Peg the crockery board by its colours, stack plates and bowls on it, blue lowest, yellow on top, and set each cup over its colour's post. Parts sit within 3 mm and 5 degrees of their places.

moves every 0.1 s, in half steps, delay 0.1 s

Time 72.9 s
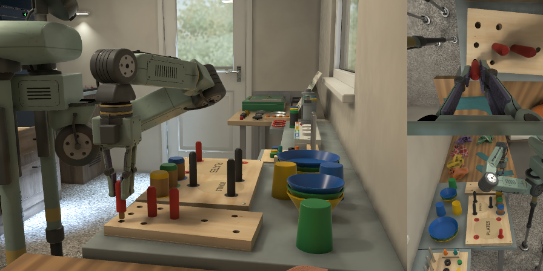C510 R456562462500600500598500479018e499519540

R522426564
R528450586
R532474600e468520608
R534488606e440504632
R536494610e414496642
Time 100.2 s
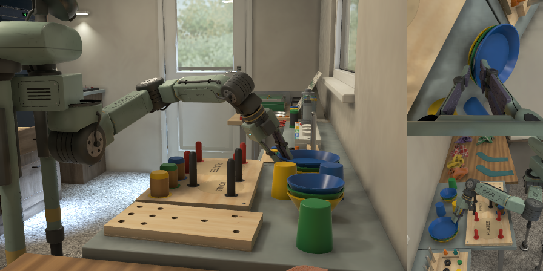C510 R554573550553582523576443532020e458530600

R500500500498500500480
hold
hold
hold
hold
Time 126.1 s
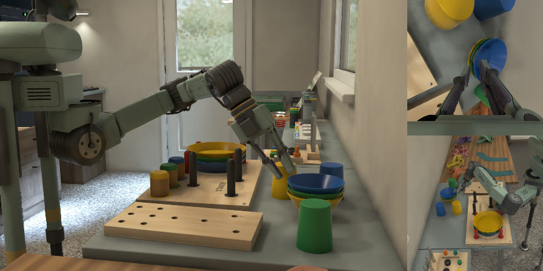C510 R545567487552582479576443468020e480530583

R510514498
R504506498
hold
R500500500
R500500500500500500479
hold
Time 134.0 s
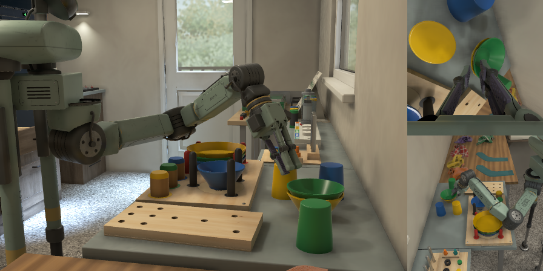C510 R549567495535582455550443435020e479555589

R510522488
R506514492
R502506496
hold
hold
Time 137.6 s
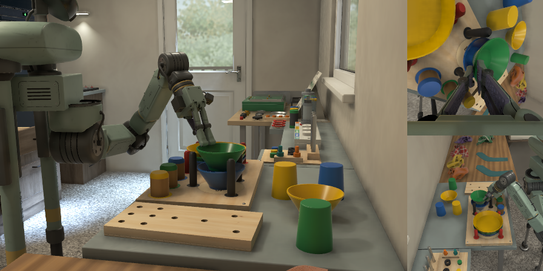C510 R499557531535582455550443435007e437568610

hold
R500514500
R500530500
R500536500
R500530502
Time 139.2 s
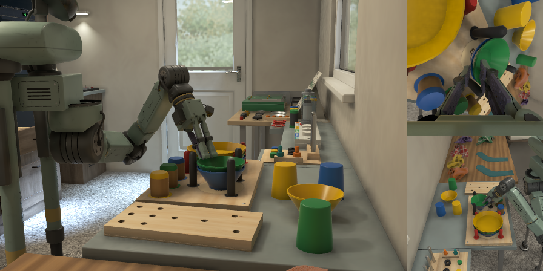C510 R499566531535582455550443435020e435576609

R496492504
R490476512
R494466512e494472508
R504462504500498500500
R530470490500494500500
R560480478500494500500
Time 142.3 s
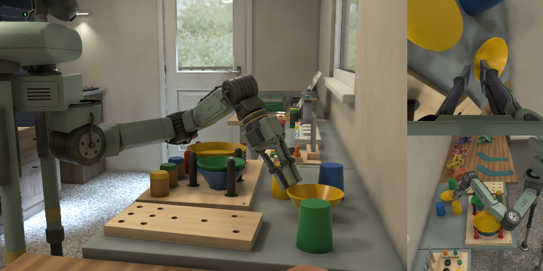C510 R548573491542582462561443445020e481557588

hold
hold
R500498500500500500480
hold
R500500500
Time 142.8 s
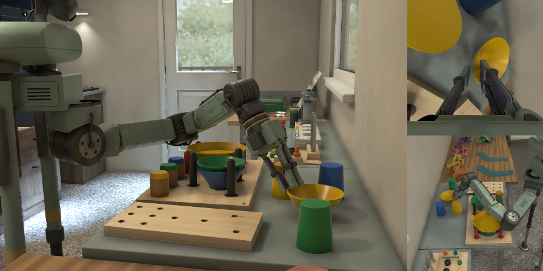C510 R548574491542582462561443445017e481557587

hold
hold
hold
hold
hold
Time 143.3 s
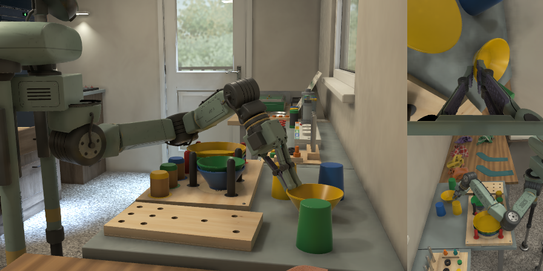C510 R548574491542582462561443445007e481557587

R500476500
R498448500
R492422506
R482406516e494450504
R464410532500502500500e478452518
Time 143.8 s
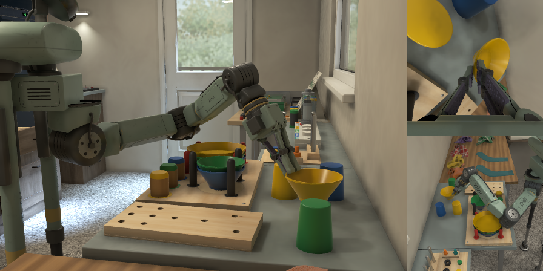C510 R546560492542583462561443445007e481550586

R444424544e464470532
R430450554500504500500e452492542
R422466564500504500500e440504550
R418476568500506502500e436514550
R416480566e434518548
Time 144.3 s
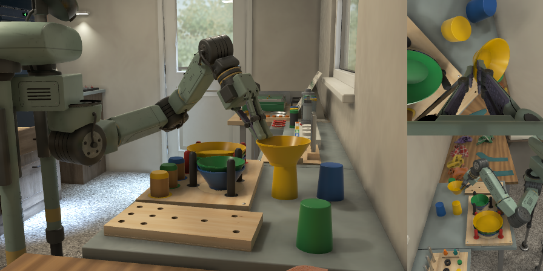C510 R528546507541582461559443443007e468547597

R416484564500504502500e434520542
R418484566500504500500e432522538
R418486566500506500500e430528536
R420492564500506502500e434532530
R434512554500504502500
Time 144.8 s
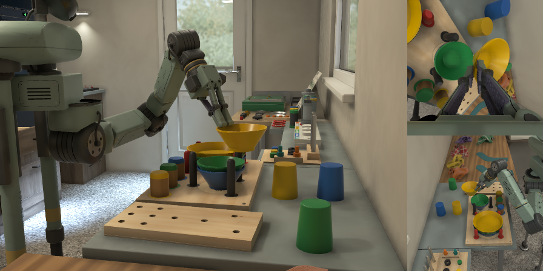C510 R506542524539582459556443440007e450553607

R454532538
R470556524e458558510
R480566514e464566506
R490554506e478550500
R496534502e486532500
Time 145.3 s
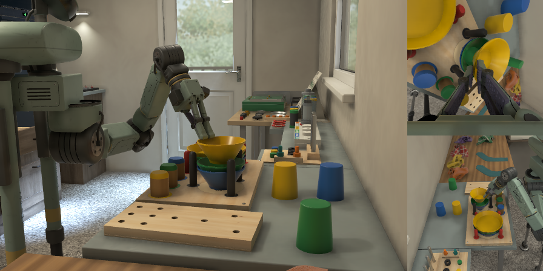C510 R498555530539582458556443440007e440568610

R500514502
hold
R500500500
hold
R500502500
R500516500
R500530500
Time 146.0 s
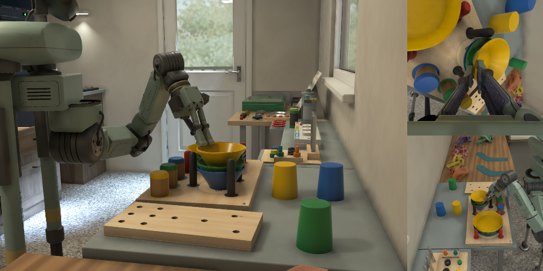C510 R498557531539582459556443440007e439571609

R500528500
R500518500
R498510500
hold
hold
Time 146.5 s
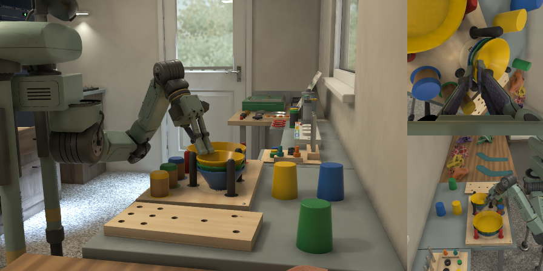C510 R498562530539582458556443440007e438576609

hold
R500500500500502500513
hold
hold
hold
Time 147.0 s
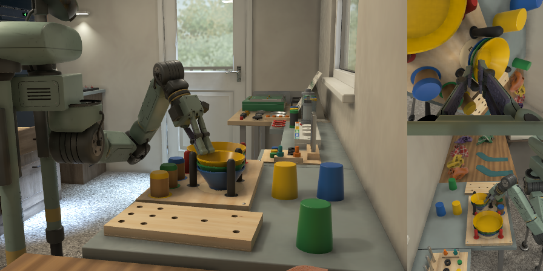C510 R498562530538582458556443440019e438576609

hold
hold
R498492504
R490476510
R490468512502496504500e490458512
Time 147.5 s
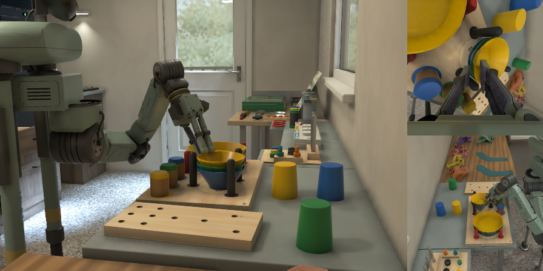C510 R497560531538582458556443440020e437574609

R496470508506492508500e496434512
R516474496510488514540e516412508
R544476486512482520540e548396496
R570480478514478522540e574396480
R588488470514478520540e588404464
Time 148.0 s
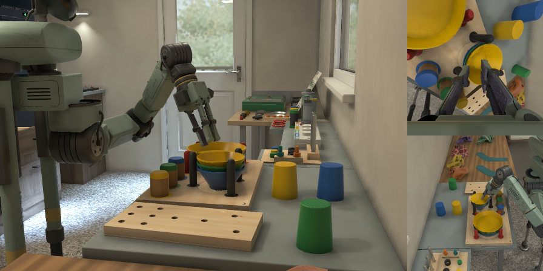C510 R505553530531590470571457443031e446551609

R598496466514478520539e580400456
R600500466514476522500e572390444
R596500468514476522500e576408434
R598500468516476522500e588430420
R600502466516476522500e590448410
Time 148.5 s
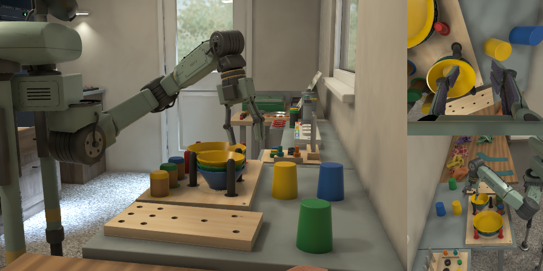C510 R531553521515598488588482456070e468527593

R600502466516476522500e592460398
R584512472512480518500e576480410
R562532478510484512500e554500436
R534542488506492506500e530512470
R514536496502496502500e514514492
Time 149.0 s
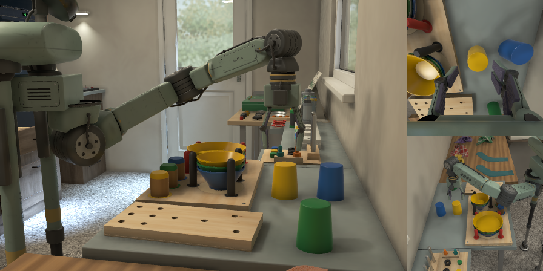C510 R550558515500600500595500470070e485522573

R504524500
hold
hold
hold
R500522500
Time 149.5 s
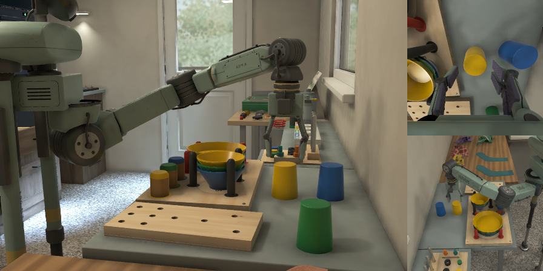C510 R550561515500600500596500470070e486524573

R500542500
R500550502
R500542500e500516508
R500524500
hold
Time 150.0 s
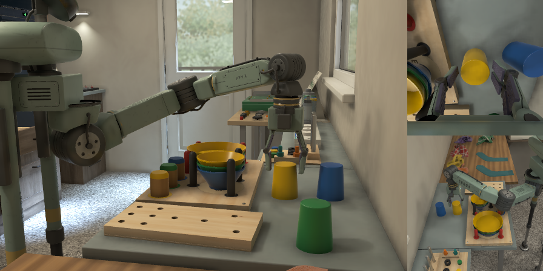C510 R550571515500600500596500470070e486529575

R500500500
R500500500500500500484
hold
hold
hold
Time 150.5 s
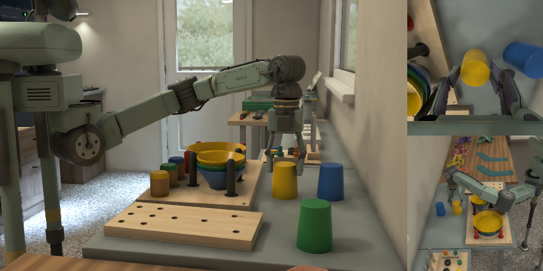C510 R550571515500600500596500470058e486529576

hold
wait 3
R500476500
R500448500
R500422500e498460480
R498406500e496450476
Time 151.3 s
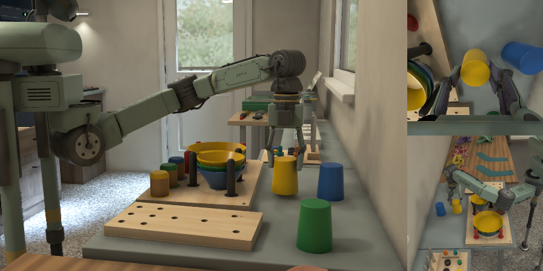C510 R550564515500600500596500470058e486524573

R484398498e490448478
R466402494e484452486
R440424492e476462504
R420450490e466470522
R404474488e460480534
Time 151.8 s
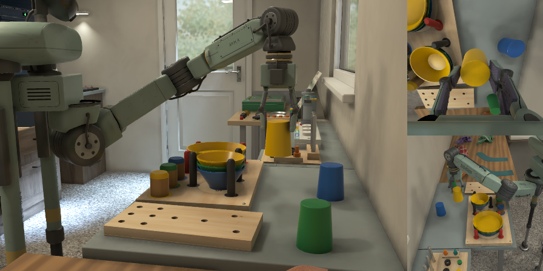C510 R541540513501600500595499470058e480513573

R396490486e458488538
R396500486e460492536
R396502486e462492532
R394502484e464492528
R394502484e464492526
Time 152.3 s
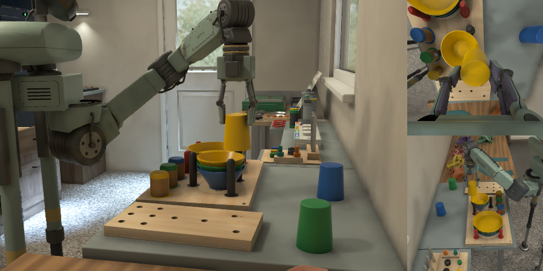C510 R514538510501600500595499470058e469510582

R392502486e464492522
R392500486e466492520
R394500486e466490516
R398502486e470490512
R408506486e474492510
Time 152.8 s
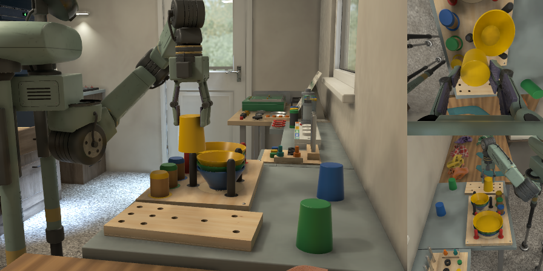C510 R486538506501600500595499470058e459507587

R424512488e496506506
R450526492e520526506
R472538496e524530506
R488536498e512522506
R496526500e504514506
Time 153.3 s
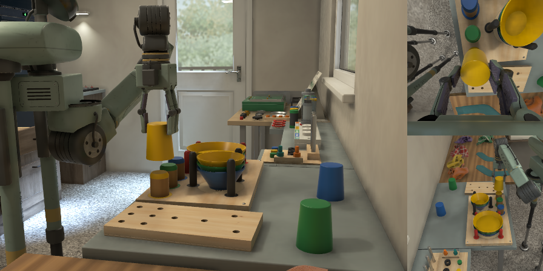C510 R471544504500600500595500470058e461511589

R500514500e500506504
hold
hold
hold
R502520498
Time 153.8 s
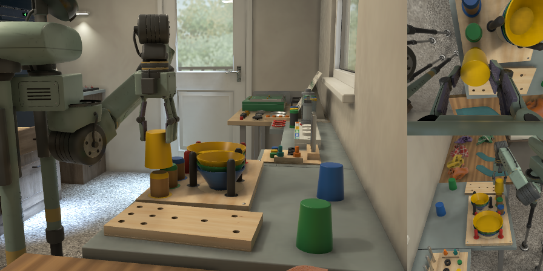C510 R471547504500600500596500470058e461512590

R502542498
R502554498
R500554500e504520508
R500552500e502516508
R500548500e502516508
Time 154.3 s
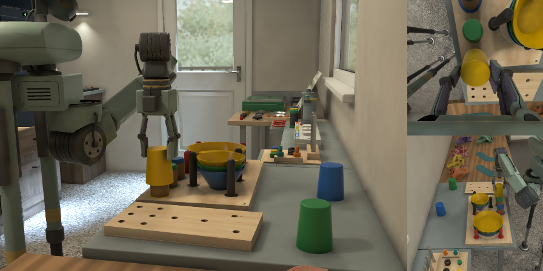C510 R471560503500600500596500470058e463517591

R500536500e502512504
R500522500
R500510500
hold
hold
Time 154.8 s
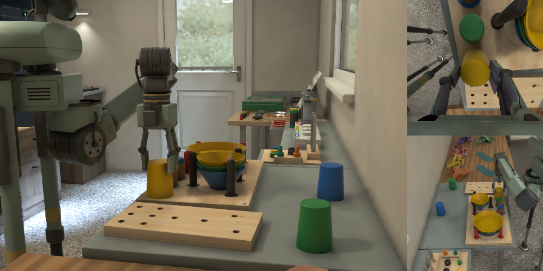C510 R471565503500600500596500470058e463519592

R500500500500500500510
R500500500500500500509
hold
hold
hold
hold
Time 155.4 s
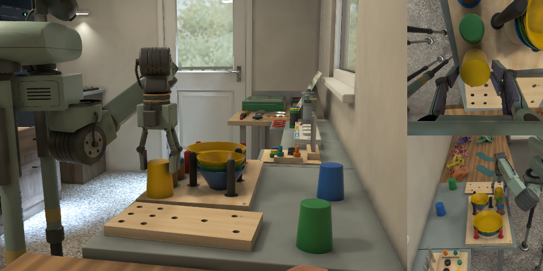C510 R471565503500600500596500470067e463519592

R500488500
R500464500
R510442500
R526432502e498476486
R550440504500494500503e498476486
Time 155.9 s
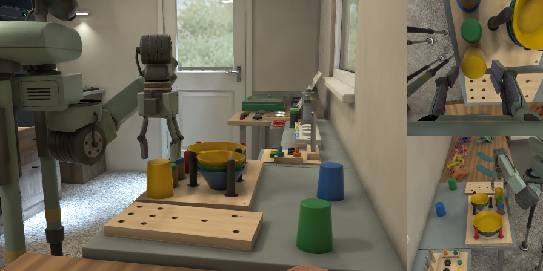C510 R474555503500600500596500470067e463516590

R576458506500486500500e506482484
R596480506502482500500e516490482
R606494508502482500500e522496482
R608500508500482498500e524498480
R606502508500482498500e526498478
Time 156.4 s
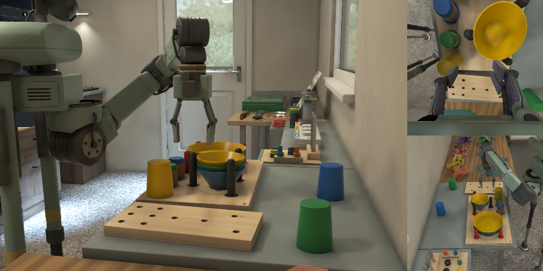C510 R498549505499600500599501485070e467513586

R606502508500482498500e530500474
R608502508500482498500e532500470
R608502508500482498500e534498466
R608500506500482498500e538500462
R608500508502482496500e540502458
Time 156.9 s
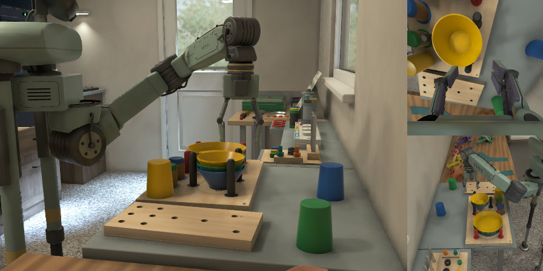C510 R526548507499600500600501501070e476513577

R608502508502482496500e540504454
R608502508500482498500e542506450
R608502506500482498500e544506444
R608502506500482498500e544508436
R608502506502482496500e546512428
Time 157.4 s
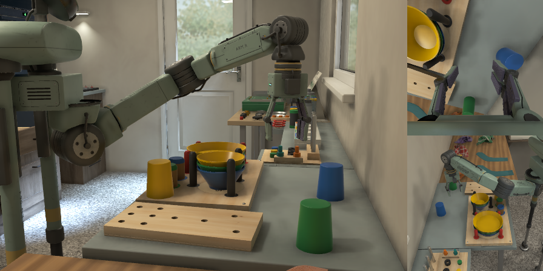C510 R554548509498600500598502517070e488515563

R606506508502482496500e546516420
R600514506500482496500e542516416
R584532506500486498500
R554552504502492498500
R528556502
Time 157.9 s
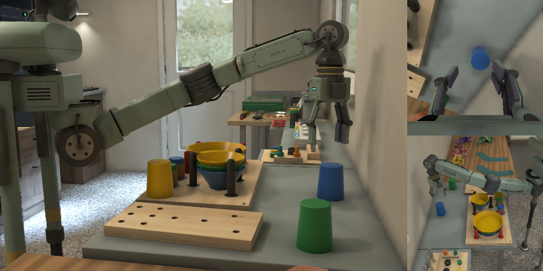C510 R577555510499600500595502530070e498521544

R512542502
R504524500
R500510500500500498500
hold
hold
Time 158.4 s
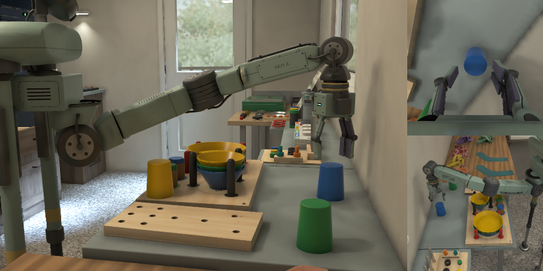C510 R578561511500600500595500531070e499524546

hold
R500522500
R500542500
R502550500e500518518
R502542500
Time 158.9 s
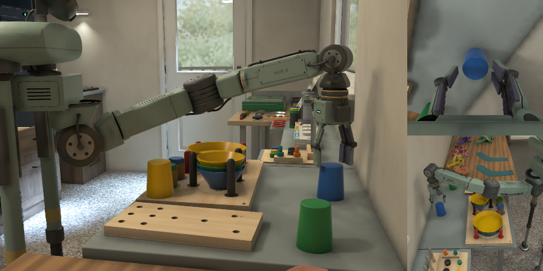C510 R579568511500600500595500530070e499527549

R500524500
R500508500
hold
R500498500500500500484
hold
hold
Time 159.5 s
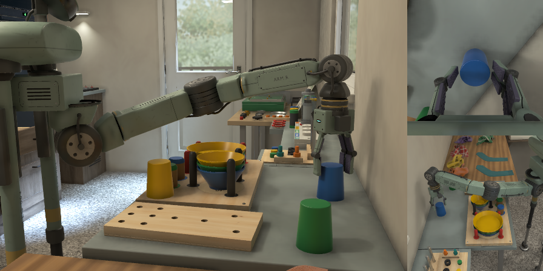C510 R579571511500600500595500530069e499528550

hold
hold
hold
hold
hold
R500476500
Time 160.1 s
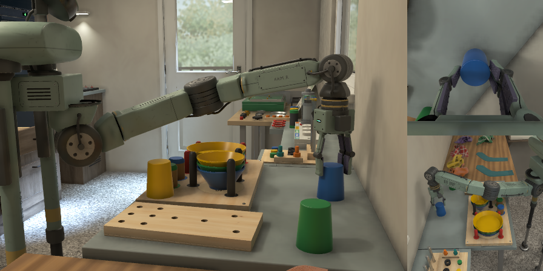C510 R579571511500600500595500530058e499528549

R498446500
R496416500
R492402502e492454464
R474400508e482448486
R450410514e470450524
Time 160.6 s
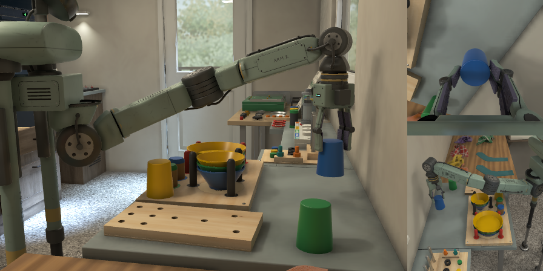C510 R576550511500600500595500530058e497518544

R426436524e456460570
R406462530e446468596
R396482532e438478602
R394492532e436486594
R392496532e432488588
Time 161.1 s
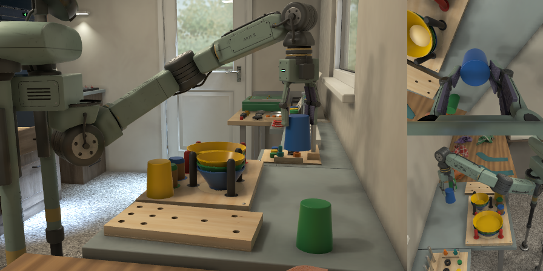C510 R552540519501600501595498530058e482510567

R394496532e430492578
R394496532e430494570
R392498532e426496566
R392496532e424498562
R392496532e424504556
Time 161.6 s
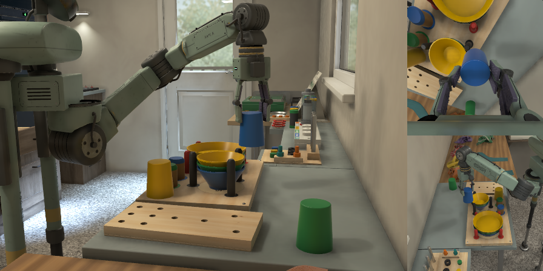C510 R524539527501600501595499530058e462508586

R396496532e424508552
R394498534e422512550
R394496532e422514544
R392496532e420518540
R398496530e422520536
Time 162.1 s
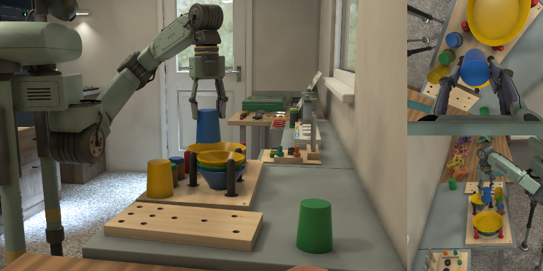C510 R496537535501600500595499530058e441511598

R406496528e428522532
R426502522e444522524
R450510514e462520518
R476518508e482516512
R494520502e494510506
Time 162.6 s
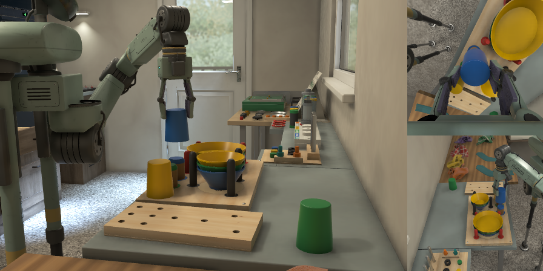C510 R479539540500600500595500530058e428516604

R500514500
hold
hold
R500520500
R500540498
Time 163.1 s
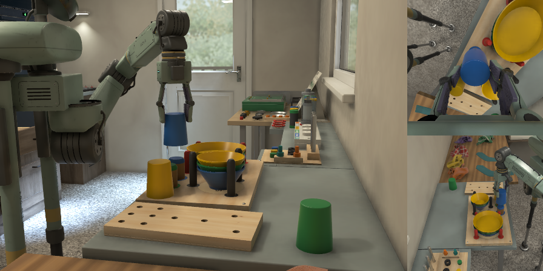C510 R479542540500600500595500530058e428518605

R500552498
R500554500e494526512
R500556500e490522510
R500556500e480510506
R500552500e472498502
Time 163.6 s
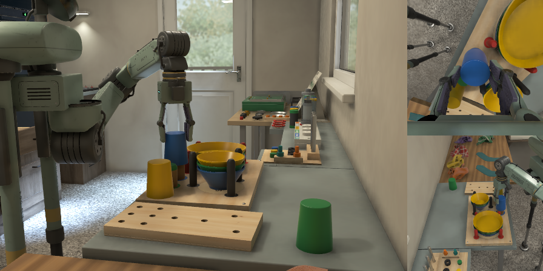C510 R479557540500600500595500530058e426524607

R500546500e478500502
R500536500e490508504
R500522500e496508504
R500510500
hold
